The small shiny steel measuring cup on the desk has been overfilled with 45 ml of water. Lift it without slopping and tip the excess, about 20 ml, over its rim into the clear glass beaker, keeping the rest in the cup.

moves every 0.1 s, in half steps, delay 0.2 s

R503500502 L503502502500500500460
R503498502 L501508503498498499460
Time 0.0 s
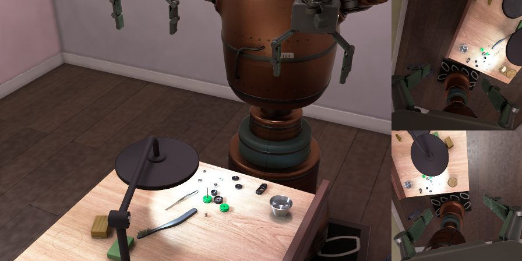C532 R464610560500600500406500533138e438562643 L561625513500600500406500533138e641574555

R503494502 L494520506494492499460
R503488502 L483546508486484496460
R503478502 L471574513475474494465
R503468502 L462602516469468493500
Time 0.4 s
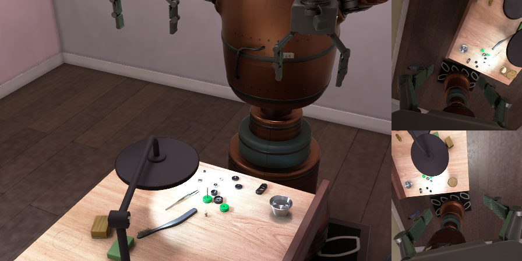C532 R464610560500600500406500533138e438562643 L560627514501600499405501531120e641574555

R503462502 L455620517466466494500
R503456502 L453632516465466495500e443536474
R503452502 L454638510464466497500e434540474
R503448502 L459642505463466499500e428550472
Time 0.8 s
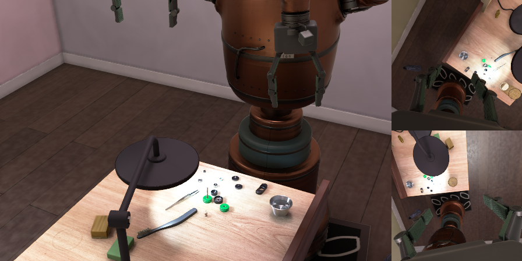C532 R464605560500600500406500533138e439561643 L554642515507598483401509513090e638577553

R503446502 L465642500462466500500e425556473
R505448503 L472642492463466503500
R506450501 L479642485462468505500
R505456503 L487638476461468506500
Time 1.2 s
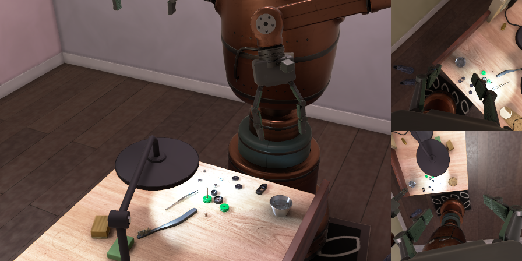C532 R463597560500600500406500533138e441559642 L547665516514593466401512491090e628583549

R503460502 L495630469461470506500e432590482
R503468502 L504606467465474507500
R503478502 L506578471471480506500
R505486503 L508546479481488505500
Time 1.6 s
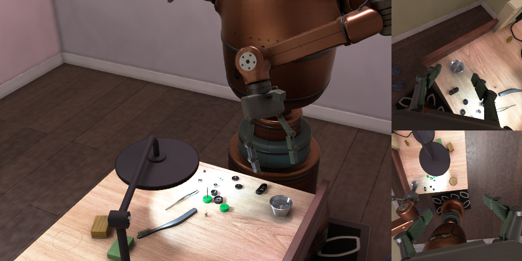C532 R464589560500600500406500533138e444556640 L544687512520584450404506472090e617596545

R505494503
hold
hold
hold
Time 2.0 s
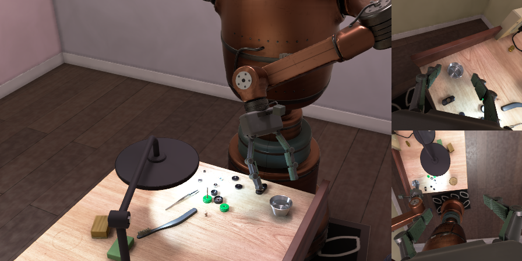C532 R464587560500600500406500533138e445555640 L545695508522579443406500465090e613604544

hold
hold
hold
R507502504 L505502503
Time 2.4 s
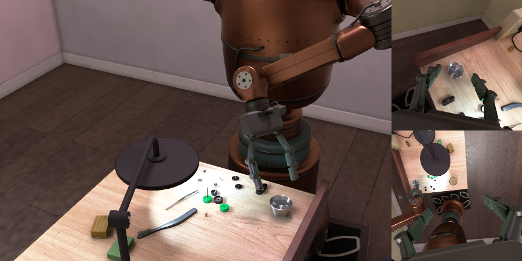C532 R464587560500600500406500533138e445555640 L545695508522579443406500465090e613604544

hold
hold
hold
hold
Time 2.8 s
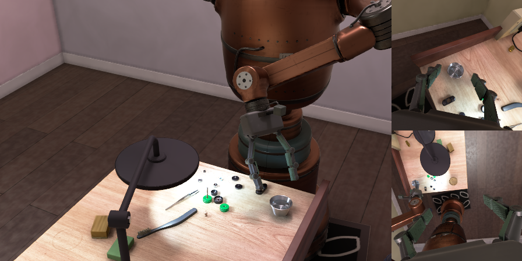C532 R464587560500600500406500533138e445555640 L545695509522579443406500465090e613604544

hold
L503508499
L506516494
L512530488
L516544482
L518552478
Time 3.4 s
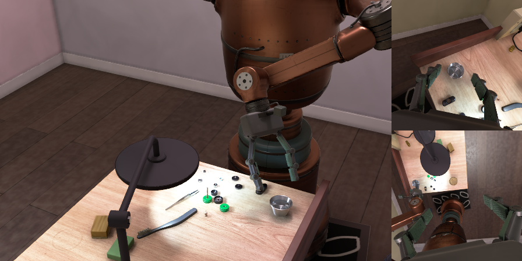C532 R464587560500600500406500533138e445555640 L545696508522579443406500465090e613604544

L515552476499498502484e494530499
L513544480e491528499
L510534483
L506526490
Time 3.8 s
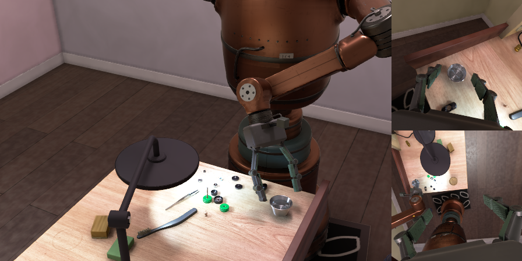C532 R464587560500600500406500533138e445555640 L548703505522579443406500465088e614609543

L506518494
L504510498
hold
hold
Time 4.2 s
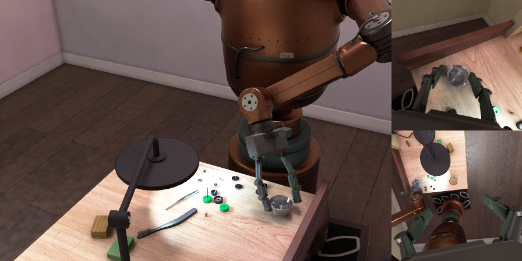C532 R464587560500600500406500533138e445555640 L548708502522579443407500464074e614612543

L503502502500502500471
hold
hold
L502500501
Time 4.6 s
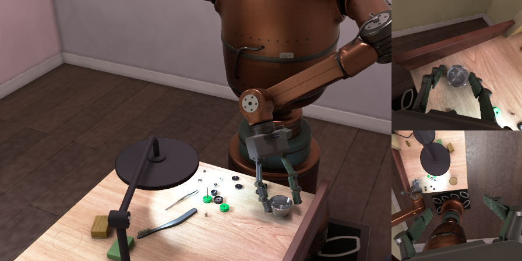C532 R464587560500600500406500533138e445555640 L549708502522579443407500464071e614612543

hold
hold
hold
hold
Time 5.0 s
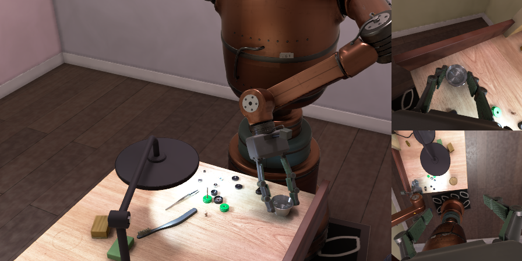C532 R464587560500600500406500533138e445555640 L549708502522579442406500465058e614612543

hold
hold
hold
hold
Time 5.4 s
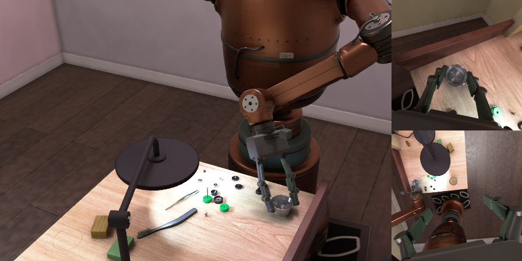C532 R464587560500600500406500533138e445555640 L549708502522579442406500465057e614612543

L502496501
L501488503
L497476505
L492464509
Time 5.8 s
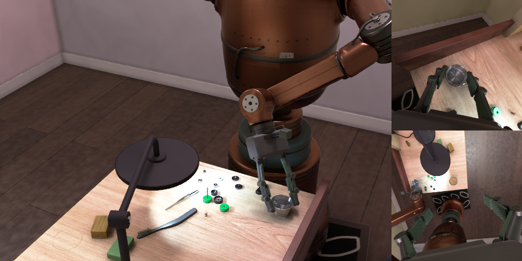C532 R464587560500600500406500533138e445555640 L549708502522579442406500465057e614612543

L481452519500502500500
L468444530e471468506
L444438545500504500500e450466509
L424438559498506499500e431466514
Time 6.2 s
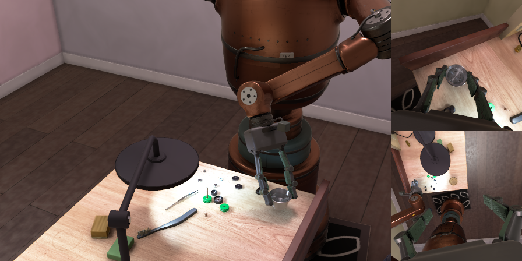C532 R464587560500600500406500533138e445555640 L547702504521579442406500465057e614610543

L408442573498506499500e417476517
L401448580500506500500e408484521
L397456584500506500500e404486526
L397462584500506500500
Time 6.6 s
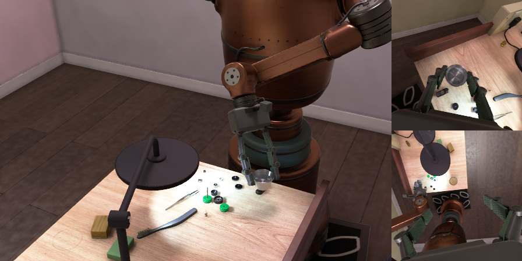C532 R464587560500600500406500533138e445555640 L534692513519578441405500468057e606604545

L397464587500508500500
L399466588
L401466589502508501500e397496545
L402468588e401494550
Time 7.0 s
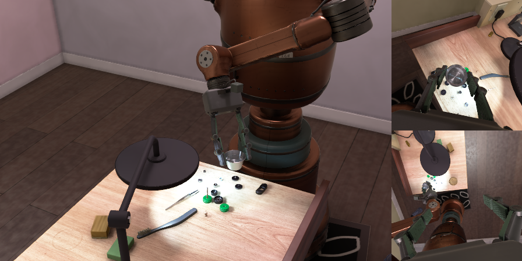C532 R464587560500600500406500533138e445555640 L517686526518579441404500471057e591601549

L399474581499508502500e401500554
L394482573499508502500e400508560
L386494564499508502500
L379500555
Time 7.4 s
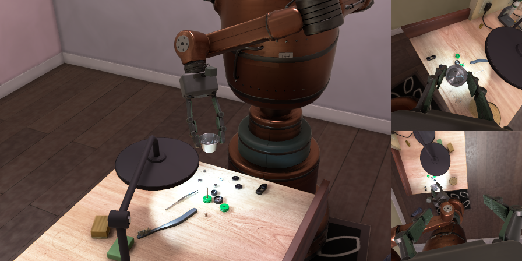C532 R464587560500600500406500533138e446555639 L500681540516579440403500475057e576600557

L380506551501506503500
L385508547499508502500
L402508538499508502500e414534586
L419506533
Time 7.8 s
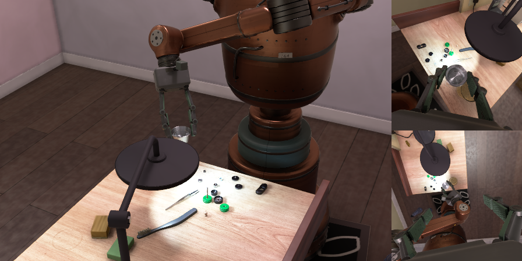C532 R464587560500600500406500533138e446555639 L480681549514579440403501478057e559603568

L444502522499504502500
L465502516
L484502507
L496502502501502503500
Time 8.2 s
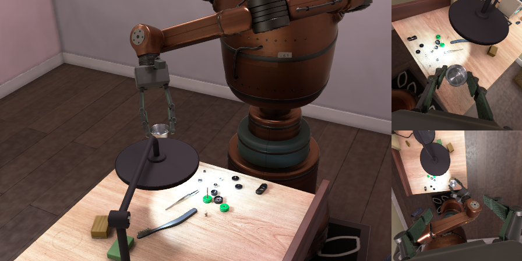C532 R464587560500600500406500533138e446555639 L467682554513579440402501480057e548607580

hold
hold
L503500502500500500500
hold
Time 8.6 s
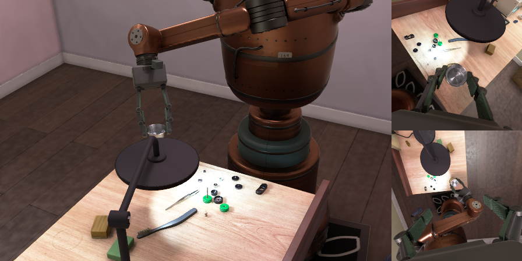C532 R464587560500600500406500533138e446555639 L465682554511579440402500481057e546608581

hold
hold
hold
hold
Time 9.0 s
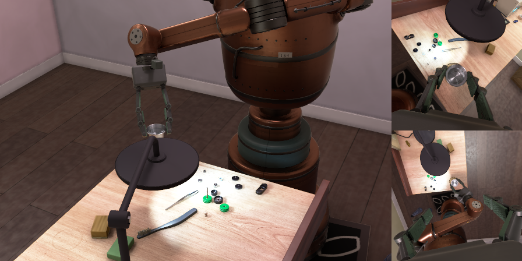C532 R464587560500600500406500533138e446555639 L465682554511579440402500481057e546608582

hold
hold
hold
hold
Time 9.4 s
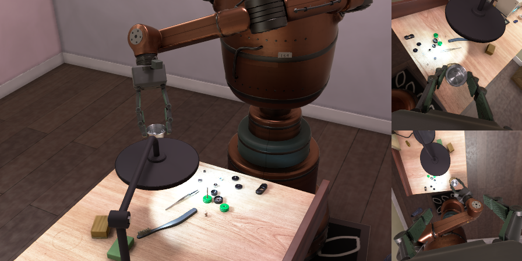C532 R464587560500600500406500533138e446555639 L465682554511579440402500481057e546608581

hold
hold
hold
hold
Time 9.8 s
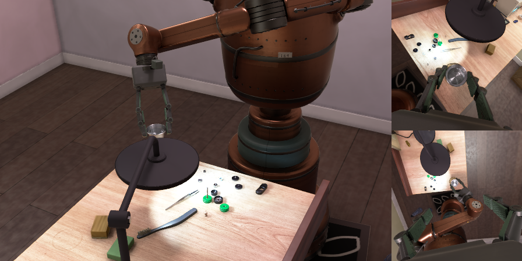C532 R464587560500600500406500533138e446555639 L465682554511579440402500481057e546608581

L506500501508500502500
L506502501517500503500
L506506501529500506500
L507508500538500507500
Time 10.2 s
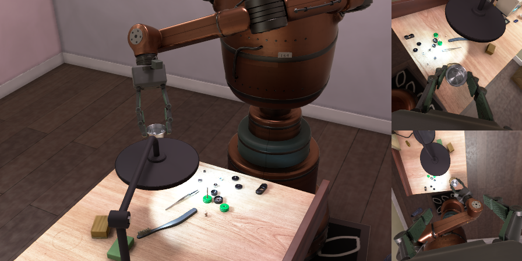C532 R464587560500600500406500533138e446555639 L465682554511580441402500481057e546608581

L508508498542500507500
L507504497544500508500
L507504497544500508500
L507500497544500508500
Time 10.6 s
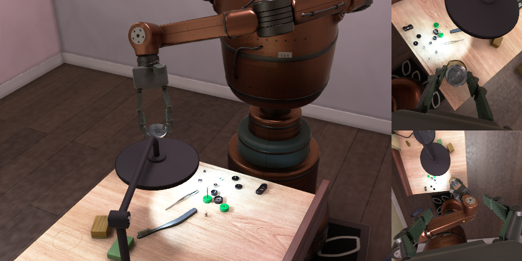C532 R464587560500600500406500533138e446555639 L465683554508590458402500481057e550609576

L506502499544500508500
L505500496543500510500
L507502497543500510500
L508502495543500510500
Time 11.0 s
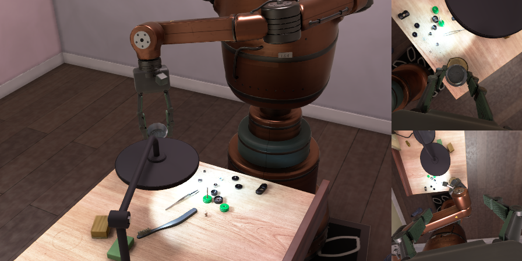C532 R464587560500600500406500533138e446555639 L466683553504598482402500481057e555611571

L509502496538500507500
L508502498530500504500
L508500502517500503500
L507500504
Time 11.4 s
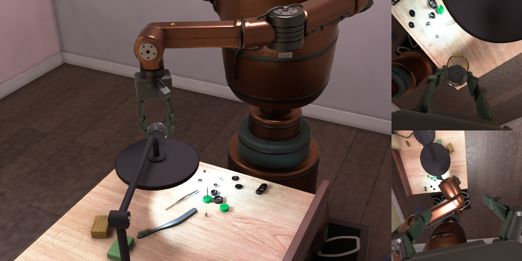C532 R464587560500600500406500533138e446555639 L466683552499600505402500481057e557615569

hold
hold
L505498503494500499500e475492525
L504498505485500498500
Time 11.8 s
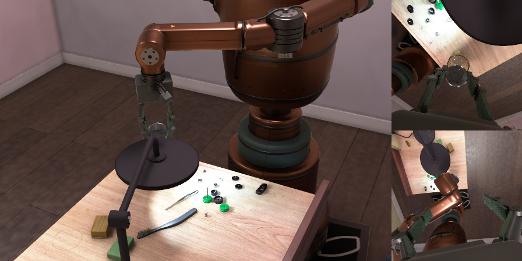C532 R464587560500600500406500533138e446555639 L466683552498599510402500481057e557616569

L503498507473500495500
L503498511464500494500
L503498511458500493500
L503498511456500492500
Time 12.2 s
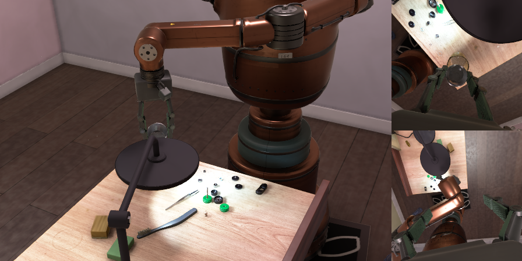C532 R464587560500600500406500533138e446555639 L466683552500600502402500481057e557614569

L504500509456500492500
L502500508456500492500
L503500507456500492500
L503498507456500492500
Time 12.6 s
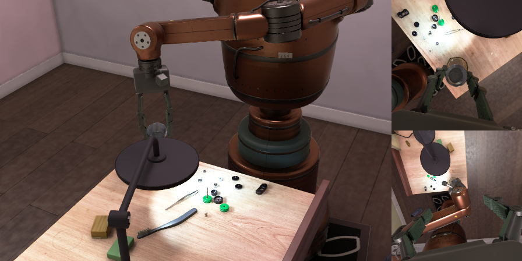C532 R464587560500600500406500533138e446555639 L466683553505597477402500481057e555611571

L504494505456500492500e459494552
L505492508458500493500
L504492505461500495500
L504494505468500495500
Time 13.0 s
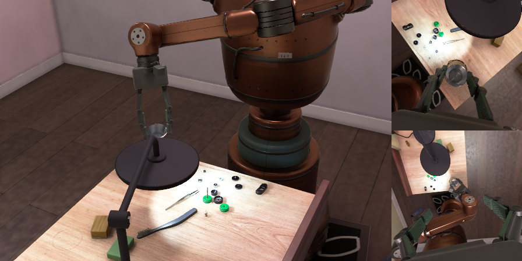C532 R464587560500600500406500533138e446555639 L465683554509588454402500481057e551609576

L505498503479500496500
hold
hold
hold
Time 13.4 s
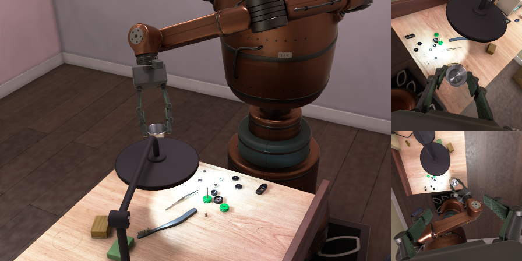C532 R464587560500600500406500533138e446555639 L465682554512579440402500481057e546608581

hold
hold
hold
L503500502
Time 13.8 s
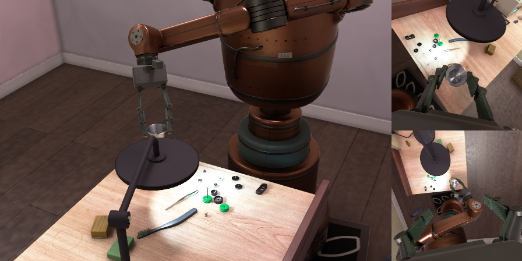C532 R464587560500600500406500533138e446555639 L465682554512579439402500481057e546608581

hold
hold
L514500497
L528498493
